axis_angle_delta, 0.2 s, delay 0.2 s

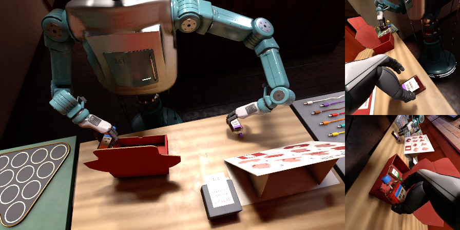R 400 -124 132, 25 -4 -97, 26 96 2, 50, tips 15 14 124, 21 78 125, 4 79 125. L 295 456 73, -25 -6 -97, -23 97 0, 70, tips 15 -5 125, 21 -89 126, 4 -90 126. Base. Camera 766 171 808, -57 -2 -82, 5 100 -6

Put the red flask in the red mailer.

right position: 5.1 8.4 -1.4; rotation: -0.11 -0.10 0.99 14.8; gripper: 3.5; thumb: 0.1 2.2 -0.4; index: -0.1 -1.5 -0.3; middle: 0.0 -0.8 -0.2
left position: 0.0 0.0 0.0; rotation: -0.96 -0.18 0.22 0.1; gripper: 6.9; thumb: 0.0 0.0 0.0; index: 0.0 0.0 0.0; middle: 0.0 0.0 0.0
base: 0.0 0.0 0.0
